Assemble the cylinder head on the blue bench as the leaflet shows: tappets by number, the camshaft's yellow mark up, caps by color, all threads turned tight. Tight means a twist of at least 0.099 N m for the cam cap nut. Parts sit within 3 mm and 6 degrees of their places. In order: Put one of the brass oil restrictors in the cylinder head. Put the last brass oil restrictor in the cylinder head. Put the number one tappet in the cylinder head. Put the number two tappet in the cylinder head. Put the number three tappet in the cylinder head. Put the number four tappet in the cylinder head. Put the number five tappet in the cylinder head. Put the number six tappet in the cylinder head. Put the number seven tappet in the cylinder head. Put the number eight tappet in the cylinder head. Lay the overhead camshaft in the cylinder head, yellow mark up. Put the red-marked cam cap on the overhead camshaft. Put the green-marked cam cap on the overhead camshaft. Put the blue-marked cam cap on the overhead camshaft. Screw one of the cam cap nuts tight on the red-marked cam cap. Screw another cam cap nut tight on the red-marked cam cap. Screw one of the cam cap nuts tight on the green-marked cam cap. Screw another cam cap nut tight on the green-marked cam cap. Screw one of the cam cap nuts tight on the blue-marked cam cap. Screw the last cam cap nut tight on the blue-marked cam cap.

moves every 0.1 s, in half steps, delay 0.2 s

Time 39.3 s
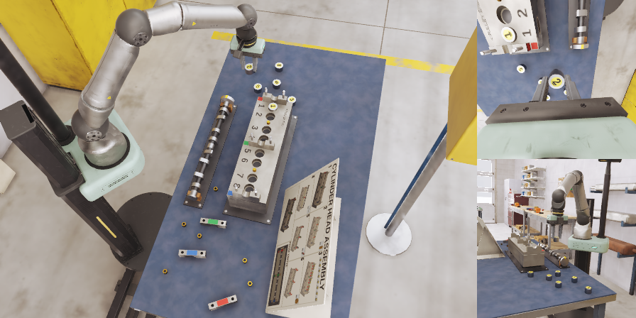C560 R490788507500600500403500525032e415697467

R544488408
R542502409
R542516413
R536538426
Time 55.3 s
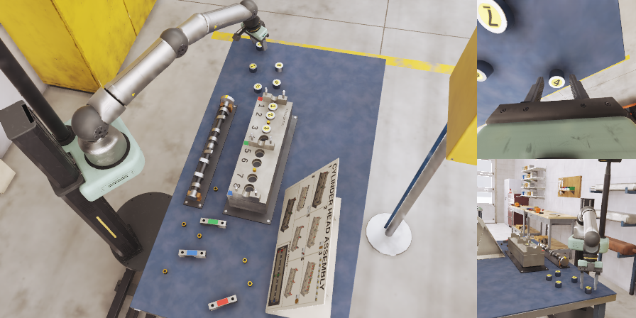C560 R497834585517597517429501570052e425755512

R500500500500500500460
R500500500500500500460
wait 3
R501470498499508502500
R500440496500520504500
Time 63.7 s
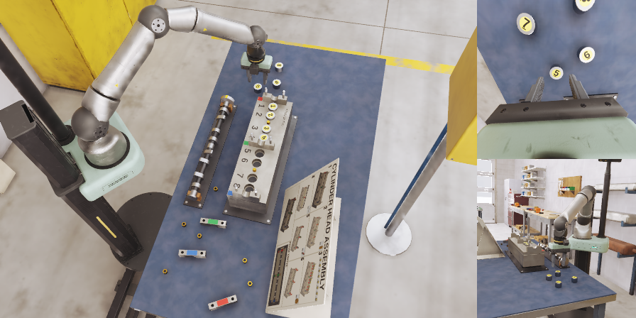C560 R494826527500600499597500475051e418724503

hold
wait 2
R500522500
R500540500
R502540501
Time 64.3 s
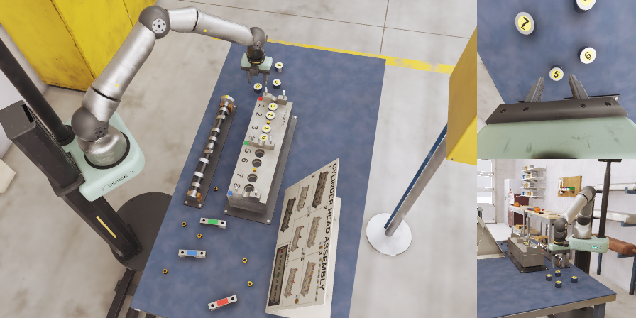C560 R494826527500600500597500475051e419725504

R502524501
R500512500
hold
hold
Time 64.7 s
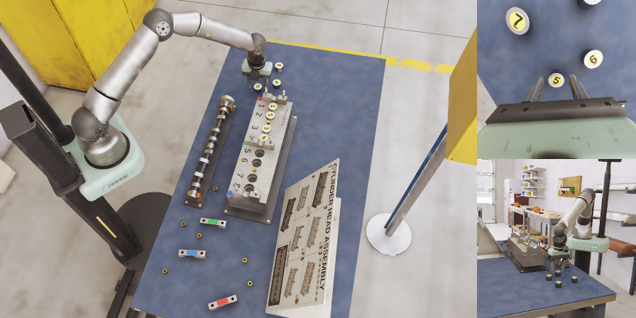C560 R494834527500600500597500475051e420728505

R500500500500500500460
R500500500500500500460
R500500500500500500464
hold
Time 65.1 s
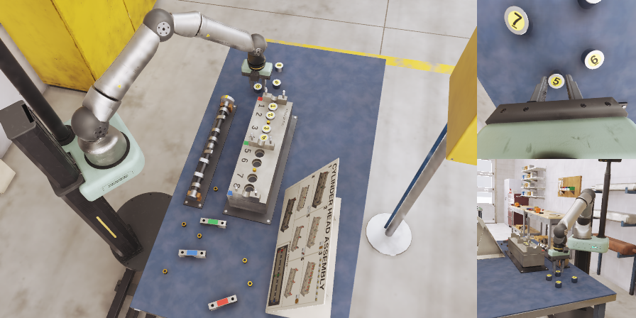C560 R494834527500600500597500475032e420728505

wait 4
R501468498
R499436497
R498412490
R500402482
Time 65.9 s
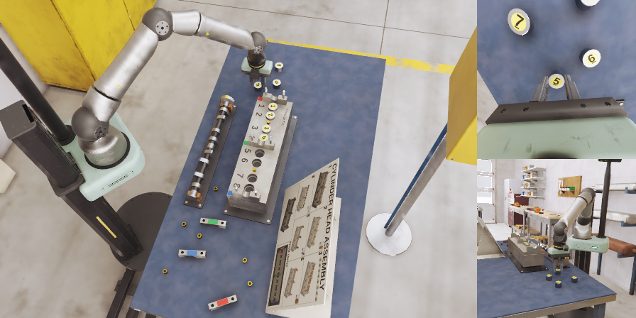C560 R494827527500600500597500475031e418724503

R502396468
R502402454
R502412441
R501420429
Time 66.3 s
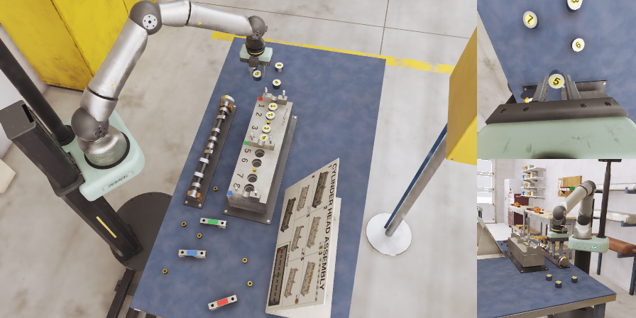C560 R494805520500600500597500475031e413712497

R501430419
R501442410
R503454402
R502462399
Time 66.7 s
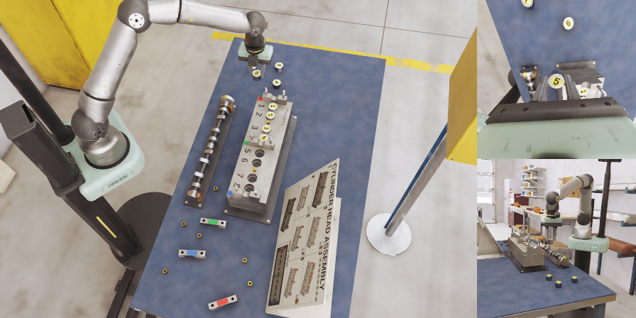C560 R494789502500600500597500475032e410702487

R503470397
R502474394
R503478393
R502484394
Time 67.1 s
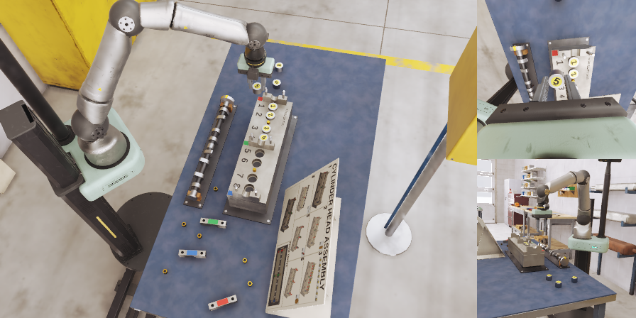C560 R495782479500600500597500475032e408696477

R505490393
R503498393
R502514394
R503532402
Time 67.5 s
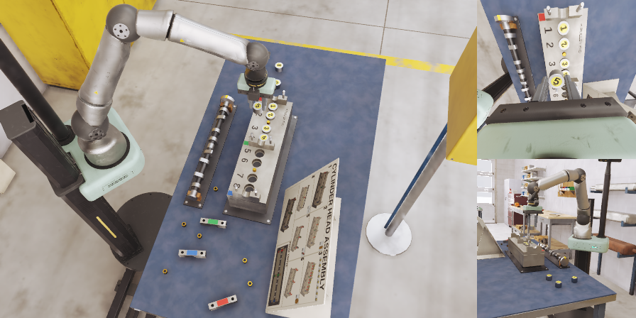C560 R495780455500600500597500475032e410694468

R502558421
R503574444
R502572468498500499500
R500562487
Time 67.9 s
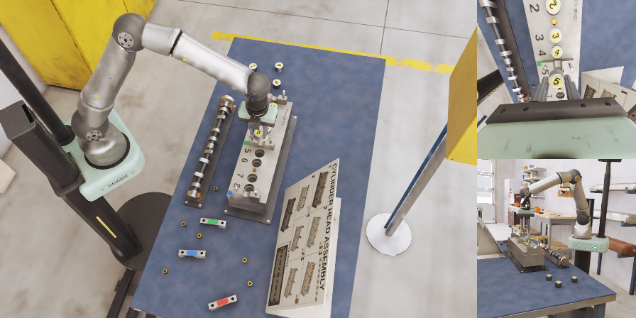C560 R496792438500600500597500475032e417697462

R499544497
R498526499
R501510498
hold
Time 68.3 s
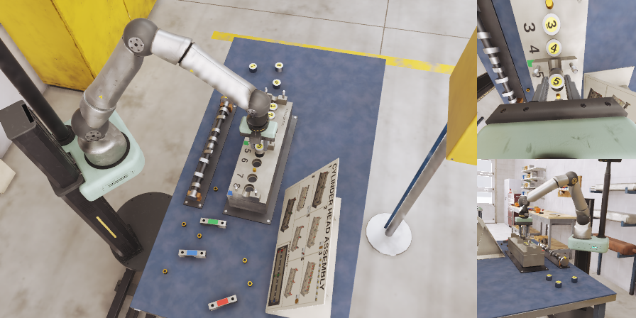C560 R496802436500600499597500475032e421700463

R500500500
hold
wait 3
R500508500
R497518501
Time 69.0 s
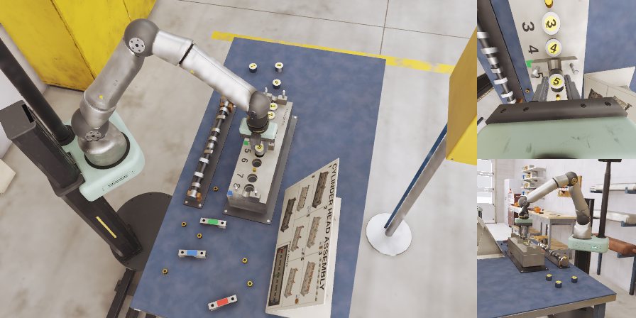C560 R496802436500600499597500475032e421700462

R498518499
R498514499
R500516500
R500518500
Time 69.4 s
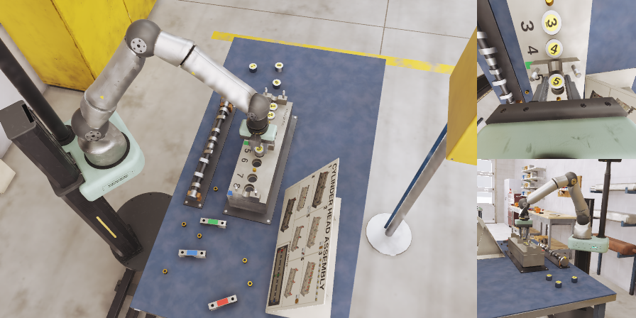C560 R496805436500600499597500475032e422701463

R500516500
R500512500
hold
hold
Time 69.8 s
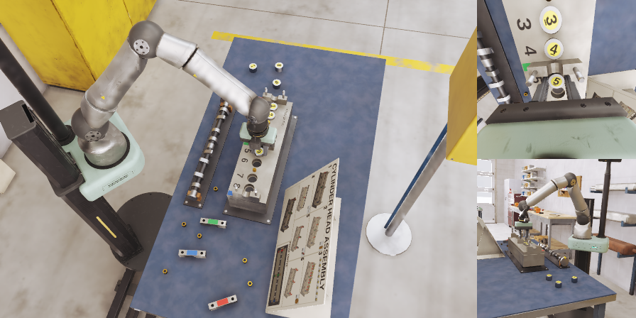C560 R496809436500600499597500475032e423703463

R500502500500500500511
hold
hold
hold
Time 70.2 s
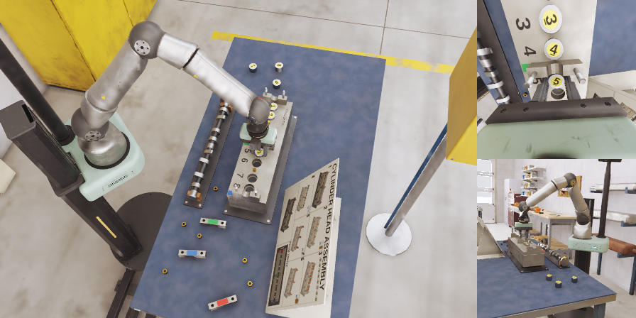C560 R496810436500600499597500475043e424703463

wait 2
R499472502
R501442503
R502418505
R503408512
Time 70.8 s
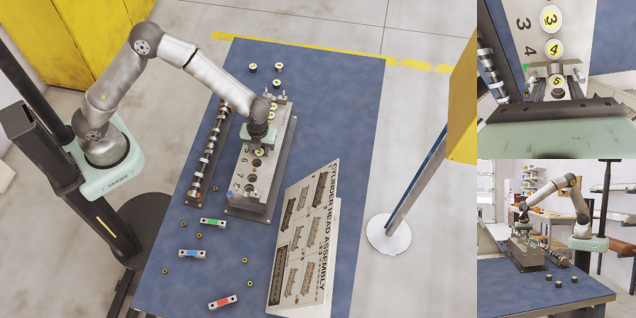C560 R496805436500600499597500475043e421700463

R506416538
R510436567500500500508
R516462587
R518482595
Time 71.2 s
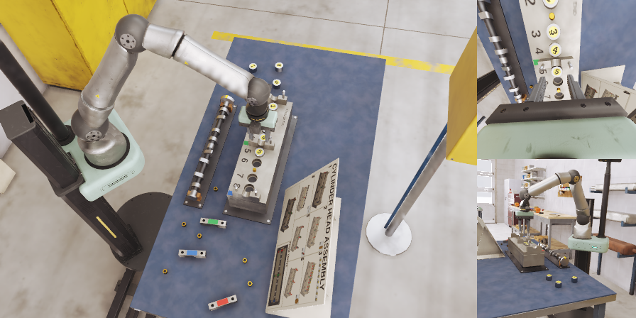C560 R497787442501600499597499475043e414696465

R519500600
R518508602
R518512602
R519514600
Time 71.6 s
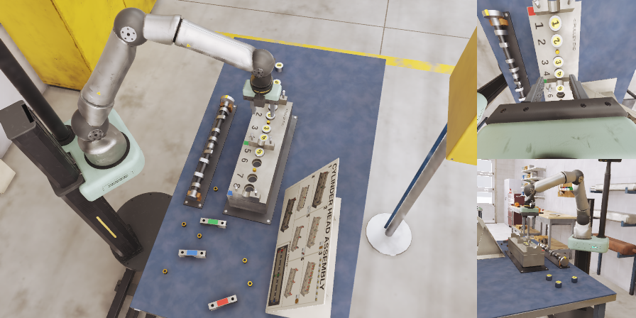C560 R500784463500600499597499475051e414699473

R519514600
R516512601
R516516601
R517520599
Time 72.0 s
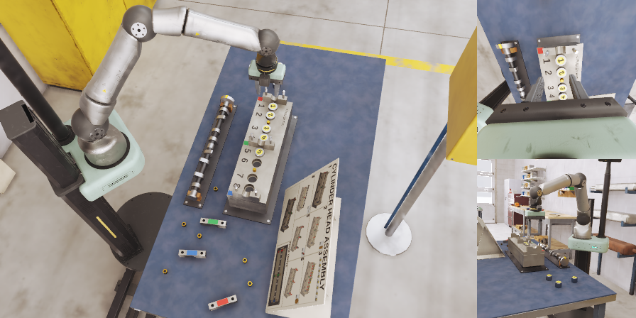C560 R505786486500600499597499475051e417705482

R518526597
R519532594
R517544590
R515554585
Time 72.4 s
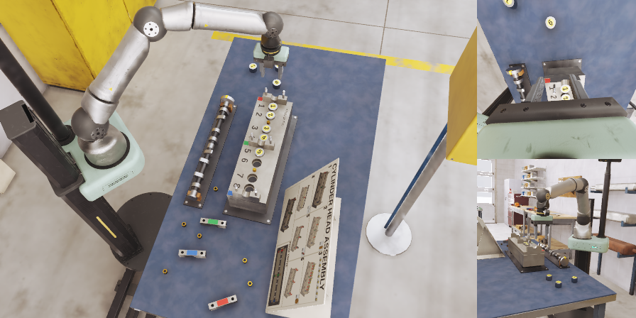C560 R508791508500600499597499475051e422716491

R513566575
R513578562
R509584546
R505582531
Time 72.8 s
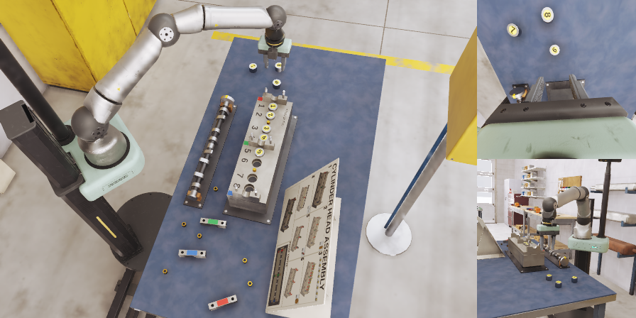C560 R511802524500600499597500475051e427727497

R504572515
R502558505
R501540503
R499524502
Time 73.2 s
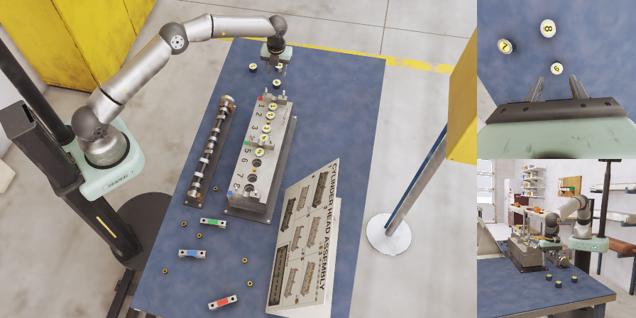C560 R513822532500600499597499475051e431740501

R500510500
R500502500
hold
hold
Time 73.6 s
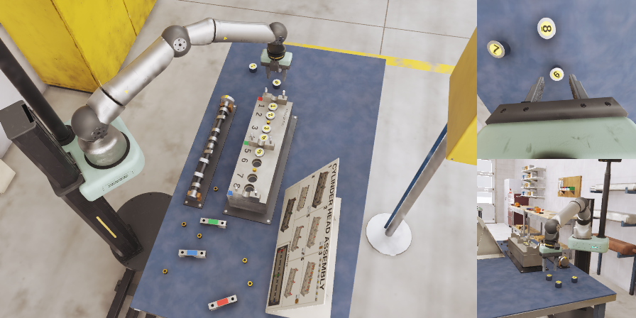C560 R513826532501600499597499475051e431742501

hold
R503522499
R503540499
R503538499
R500524500
R500512500
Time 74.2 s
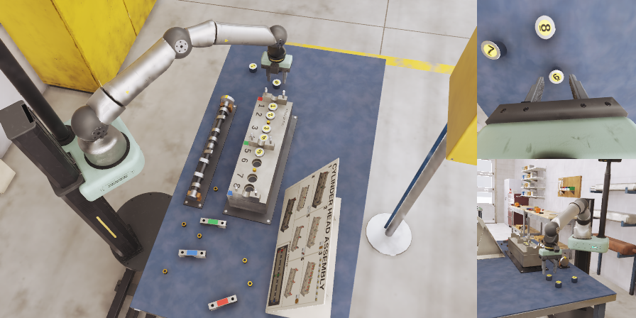C560 R513832532500600499597500475051e432745501

hold
hold
R500500500500500500460
R500500500500500500460
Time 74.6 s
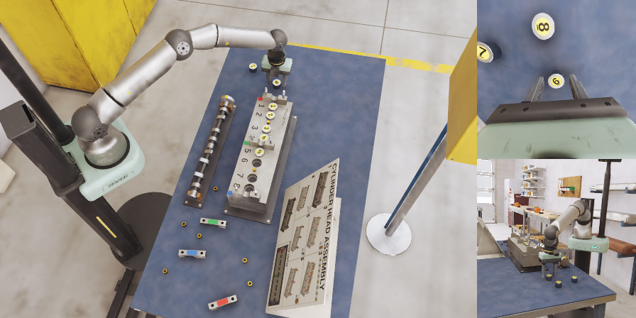C560 R513834532500600499597499475051e433746501

R500500500500500500460
R500502500500500500490
R500500500500500500490
R500500500500500500490
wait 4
R500470500
R499436497
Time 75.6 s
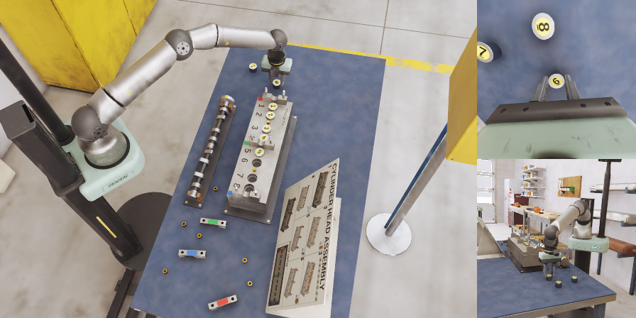C560 R513834532500600499597499475031e433746501

R498408490
R497398483
R493394472
R492398461e477440482
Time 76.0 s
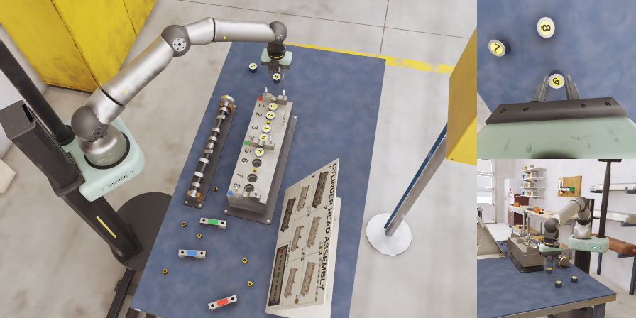C560 R513819530501600500597499475031e430736499

R489408444
R486418431
R486426418
R483440410
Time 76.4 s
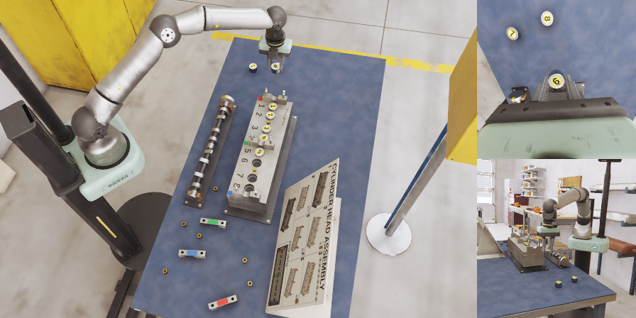C560 R511797520501600500597499475031e424721494

R482456403
R481466397
R480474395499500502500
R480482393
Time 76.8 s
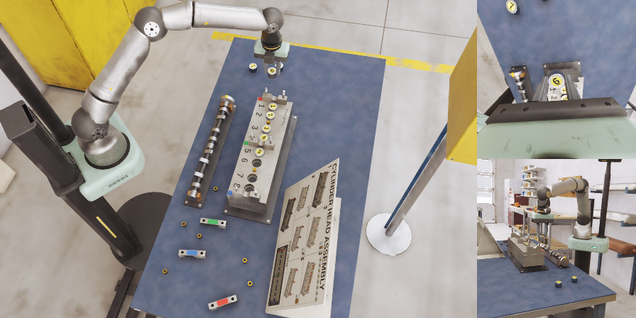C560 R507785500501600500597499475031e418708485

R480490393
R480494393
R480496393
R481496391
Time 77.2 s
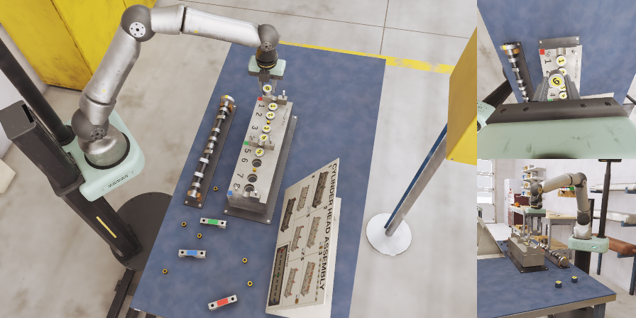C560 R502782476500600500597500475031e414700475

R481498391
R479502392
R480514393
R482526398
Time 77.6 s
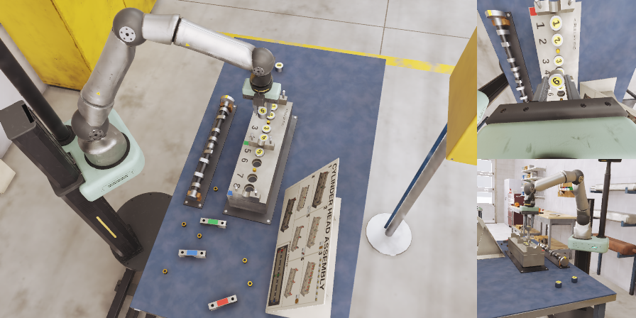C560 R498781451500600500597500475031e413695466

R484548413
R486564431
R491568458
R496560480
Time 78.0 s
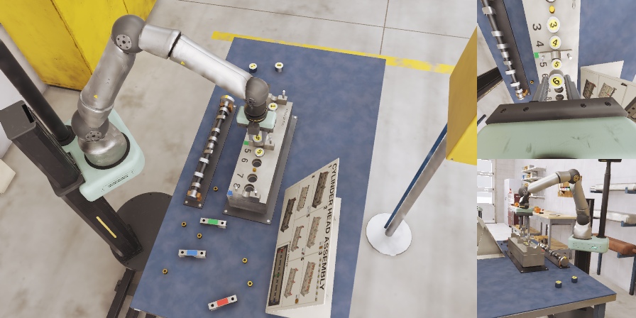C560 R494790430500600500597500475031e417697459

R499544493
R501526498
R500512500
hold
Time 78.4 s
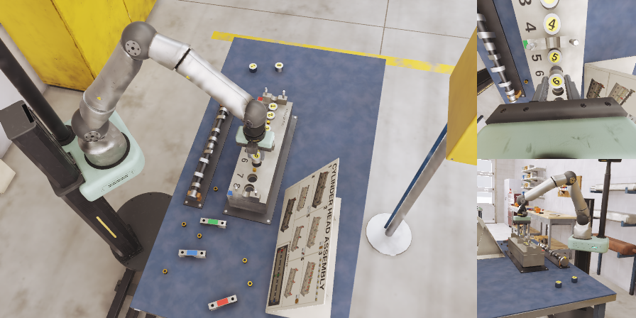C560 R493801426500600499597500475031e420699458

hold
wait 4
R500508500
R499516502499500497500
R499518502
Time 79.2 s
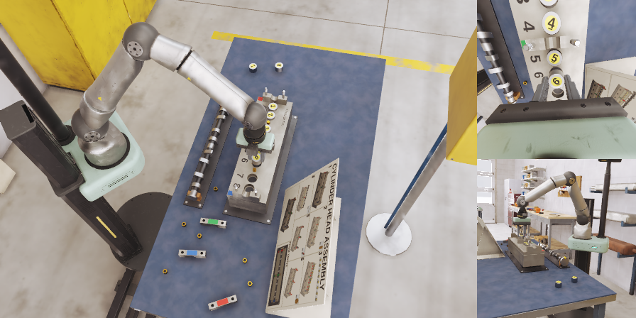C560 R493803426500600499597500475031e421700458

R500514500
R501516498
R500520500
R500518500
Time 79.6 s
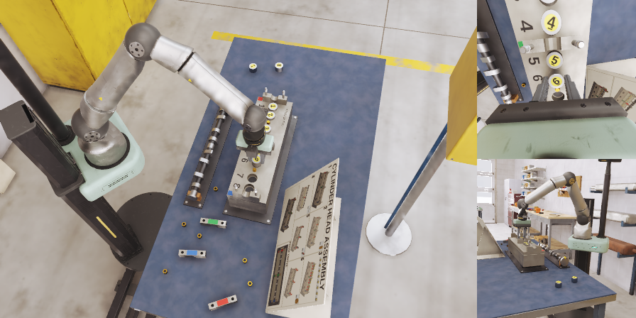C560 R493806426501600499597499475031e422701459

R500512500
hold
hold
R500502500500500500511
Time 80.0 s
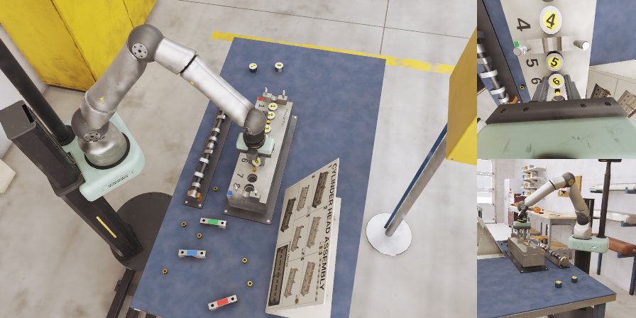C560 R493809426501600499597499475032e423702459

hold
hold
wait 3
R499468502
R500436509
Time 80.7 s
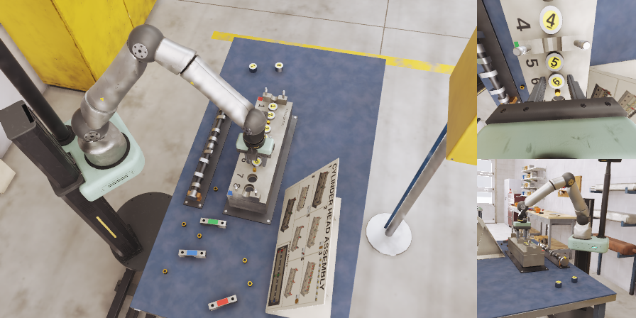C560 R493810426501600499597499475043e423702459

R499420530
R498422555
R496438578
R496460596499500502508
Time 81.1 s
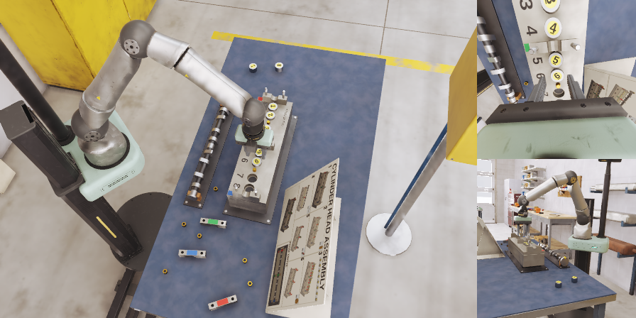C560 R493796431501600499597498475043e415696461

R496482605
R496494609502500501500
R496500609
R496504609
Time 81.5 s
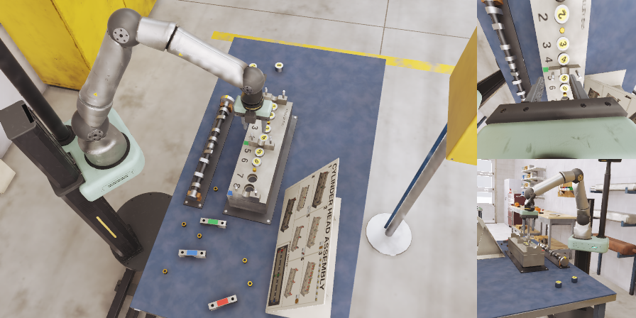C560 R492788452501600499597499475051e409694469

R495506611
R496504609
R496506609
R496506609
